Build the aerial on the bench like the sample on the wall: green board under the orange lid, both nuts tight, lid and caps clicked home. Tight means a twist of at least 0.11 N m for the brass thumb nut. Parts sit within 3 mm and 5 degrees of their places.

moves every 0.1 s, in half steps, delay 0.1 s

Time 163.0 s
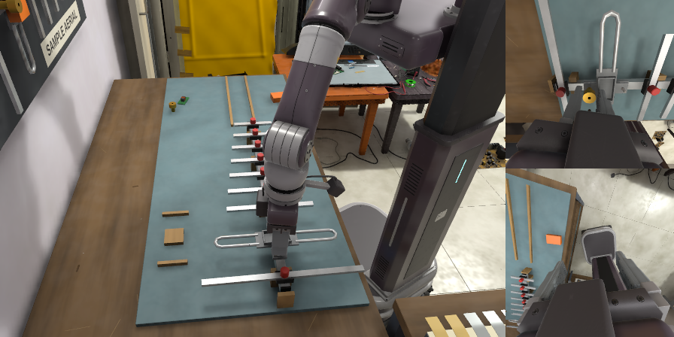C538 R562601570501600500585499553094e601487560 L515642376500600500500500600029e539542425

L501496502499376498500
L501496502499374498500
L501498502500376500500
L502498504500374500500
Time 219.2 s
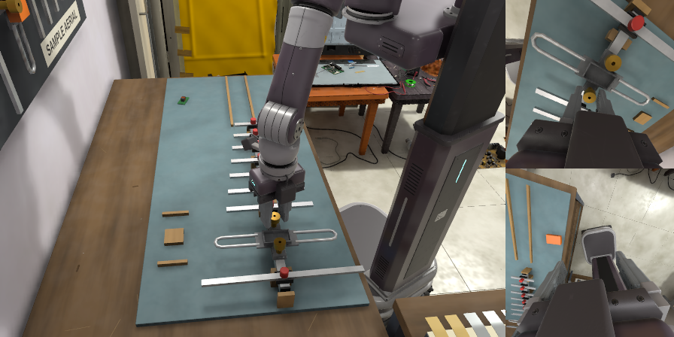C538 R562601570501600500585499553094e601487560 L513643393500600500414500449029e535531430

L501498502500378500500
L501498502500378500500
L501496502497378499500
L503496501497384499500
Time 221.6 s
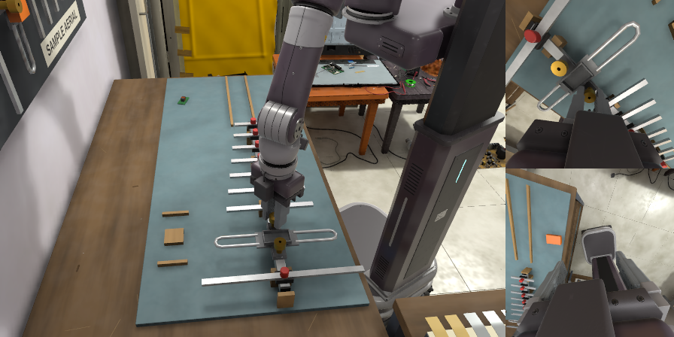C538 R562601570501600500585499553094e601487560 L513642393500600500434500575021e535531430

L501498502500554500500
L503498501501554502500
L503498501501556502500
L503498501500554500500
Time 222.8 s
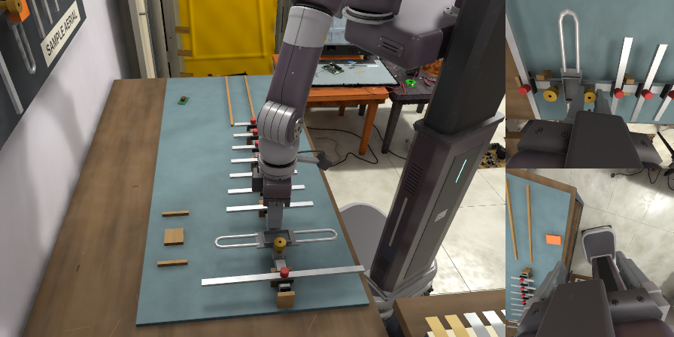C538 R562601570501600500585499553094e601487560 L513643393501600500504500600021e535531430

hold
L501498502500512500500
L501498502500524500500
L501498502500530500500
L501498502500526500500
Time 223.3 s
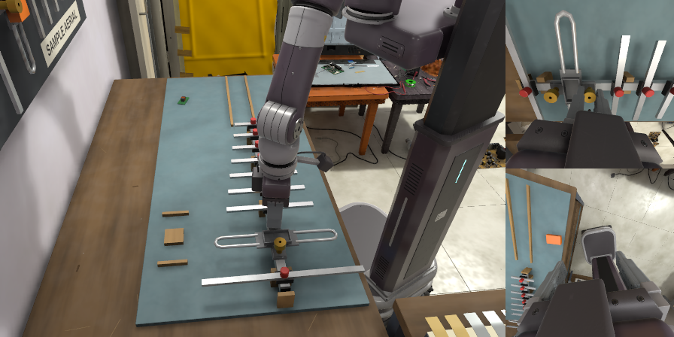C538 R562601570501600500585499553094e601487560 L513643393501600500512500599021e535531430

L501498502500516500500
hold
hold
L501498502501514502500
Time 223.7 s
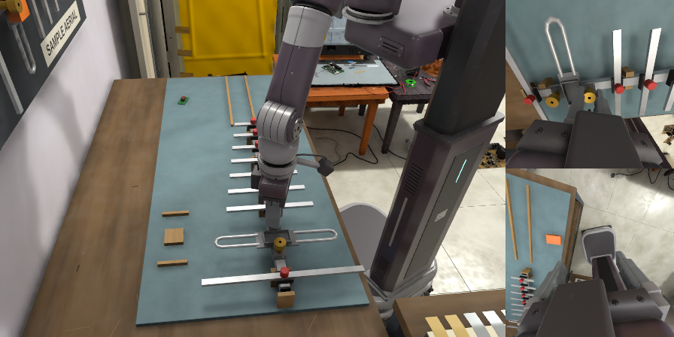C538 R562601570501600500585499553094e601487560 L513643393501600500524500597021e535531430

L501498502501526502500
L503498501500522500500
hold
hold
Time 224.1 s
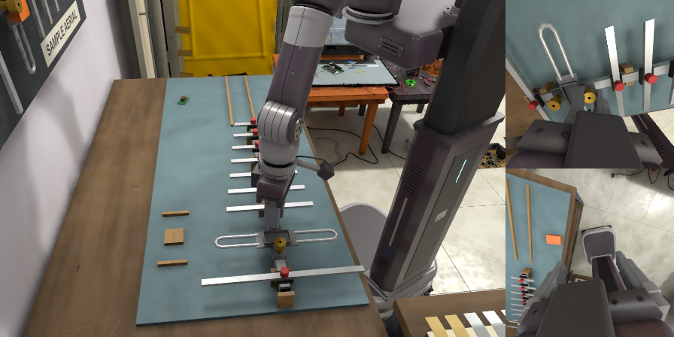C538 R562601570501600500585499553094e601487560 L513643393500600500536500593021e535531430

L501498502500520500500
L501498502500540500500
L501498502500550500500
L501498502501550502500
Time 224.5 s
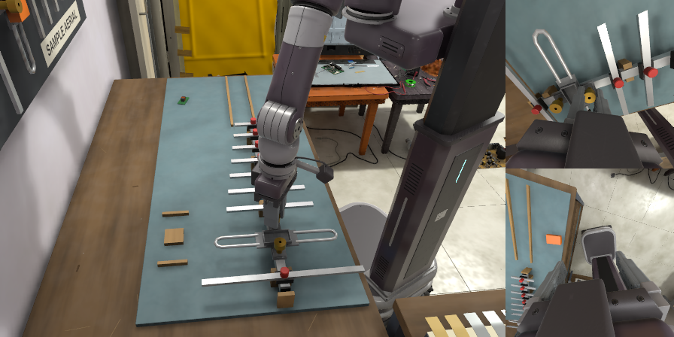C538 R562601570501600500585499553094e601487560 L513643393501600499548500588020e535531430

L501498502500484500500
hold
hold
hold
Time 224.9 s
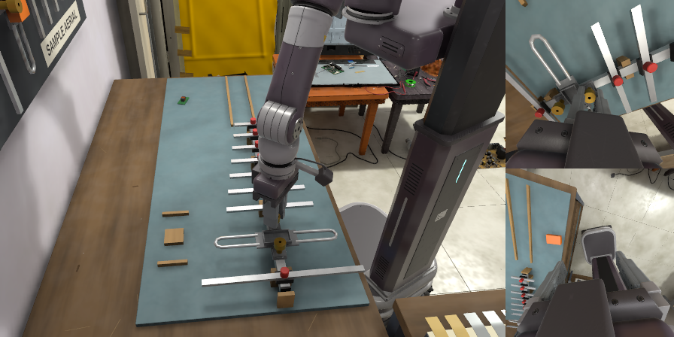C538 R562601570501600500585499553094e601487560 L513643393501600500551500586020e535531430

hold
L501498502500510500500
L501498502500524500500
L501498502500530500500
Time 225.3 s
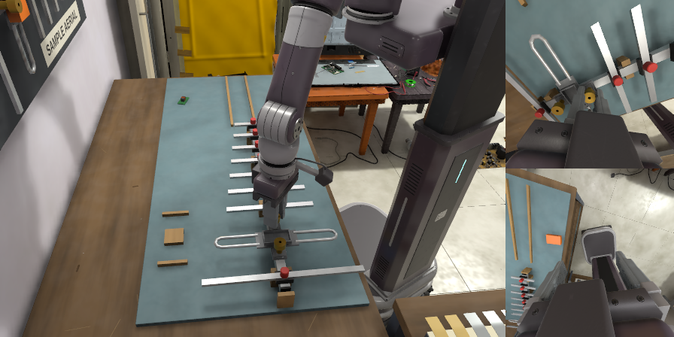C538 R562601570501600500585499553094e601487560 L513643393501600500554500584020e535531430

L501498502500528500500
L501498502500518500500
hold
hold
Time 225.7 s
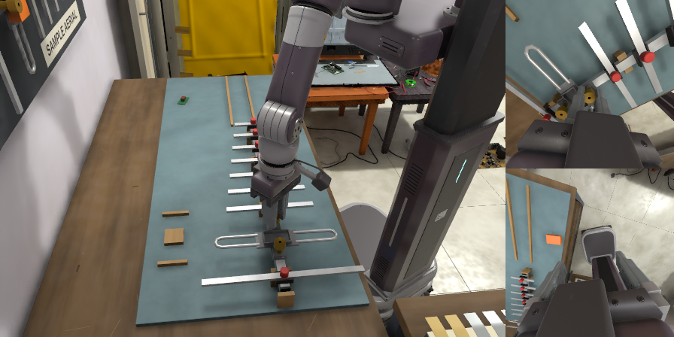C538 R562601570501600500585499553094e601487560 L513643393501600499566500575020e535531430

L501498502500502500511
hold
hold
hold
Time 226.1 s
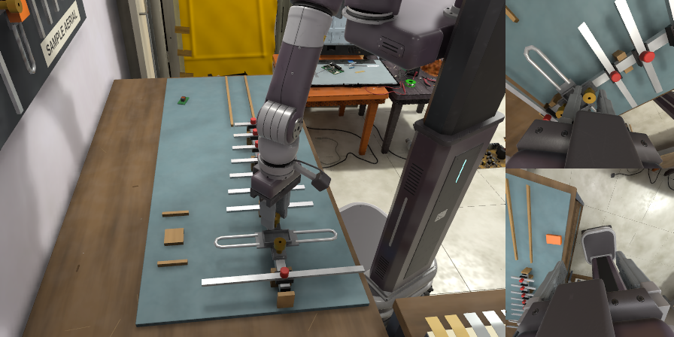C538 R562601570501600500585499553094e601487560 L513643393501600499566500575031e535531430

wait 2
L501494502
L500478504
L496462514500498500495
L486468537500488500500
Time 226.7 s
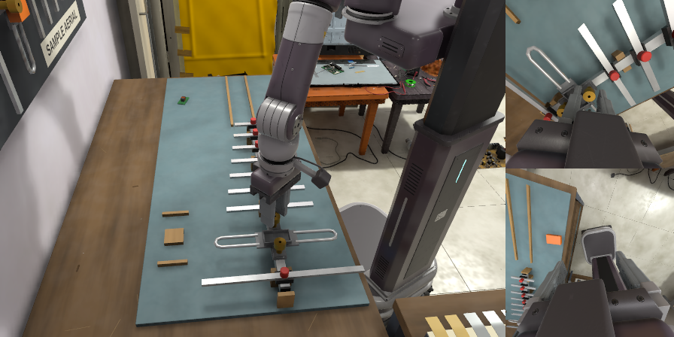C538 R562601570501600500585499553094e601487560 L513640394501600499567500575031e535529431

L472484567500476500500
L461498596500464500500
L451504612500454500500
L448508623500450500500
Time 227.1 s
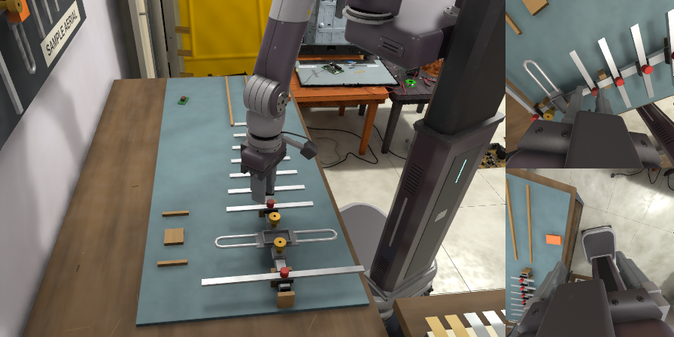C538 R562601570501600500585499553094e601487560 L506637409501600499551501586026e531522437

L447508626500450500500
L449508625502450499500
L450508622503450501500
L448508623501450502500
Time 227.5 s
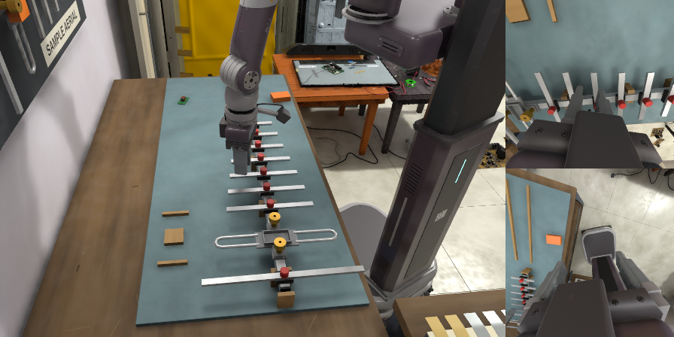C538 R562601571501600500585499553094e601487560 L495640434501600499517501599026e520520451

L448508623501450502500
L448510623501450502500
L447510626503448501500
L446510624503448501500
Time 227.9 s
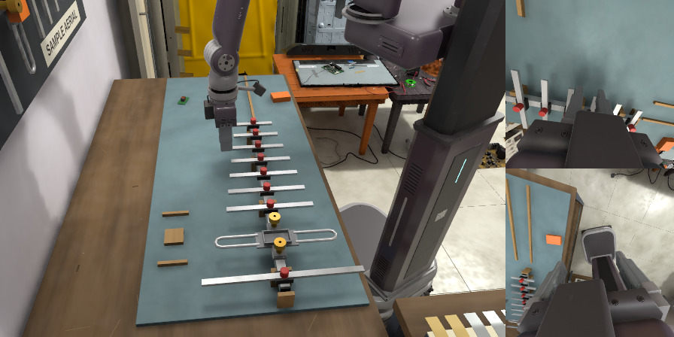C538 R562601571501600500585499553094e601487560 L484642460501600499481501598026e510520467

L446508624501450502500
L448508623501450502500
L446508624501450502500
L445510622503450501500
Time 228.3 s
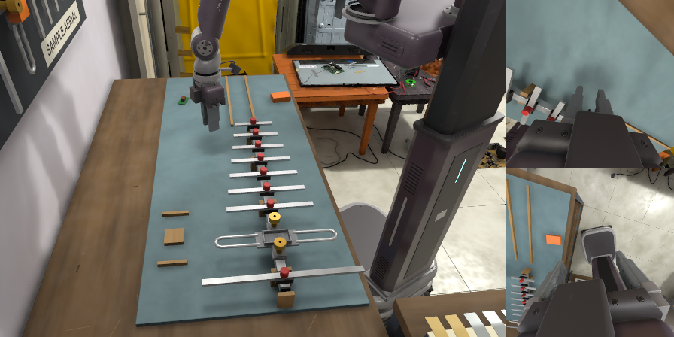C538 R562601571501600500585499553094e601487560 L473644486501600499447501585026e503523486

L445510622503450501500
L447508621501450502500
L446508624501450502500
L446508624501450502500
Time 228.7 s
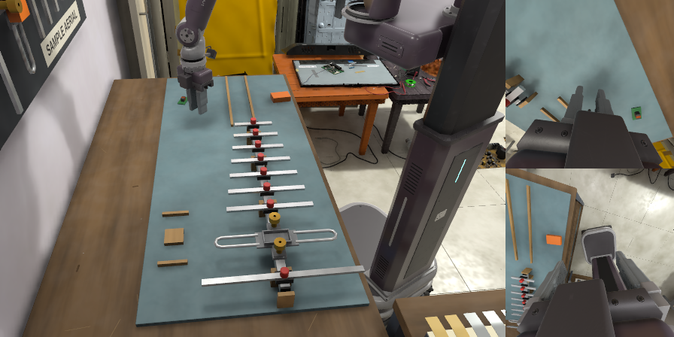C538 R562601571501600500585499553094e601487560 L462646511501600499421502561026e500530503

L447510621501450502500
L446510620502452504500
L451510612502456504500
L460514591502470504500
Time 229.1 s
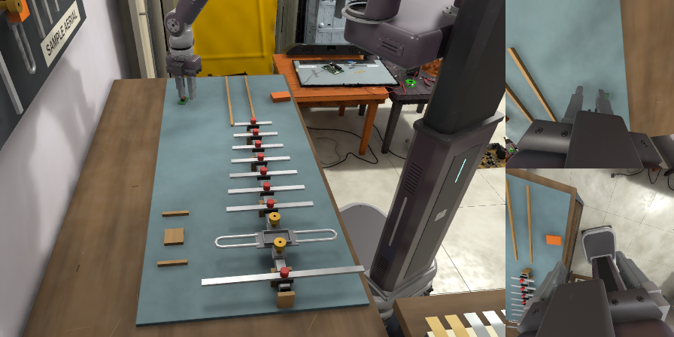C538 R562601571501600500585499553094e601487560 L451648536501600500405501530026e499542518

L474516562
L488512529
hold
L500500500
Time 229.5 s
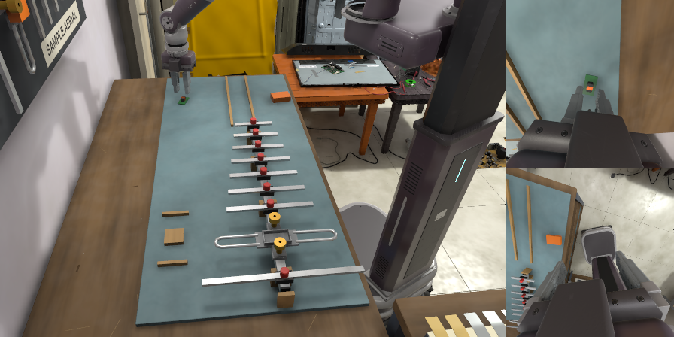C538 R562601571501600500585499553094e601487560 L446651547501600500402501521026e500557524

hold
hold
hold
hold
hold
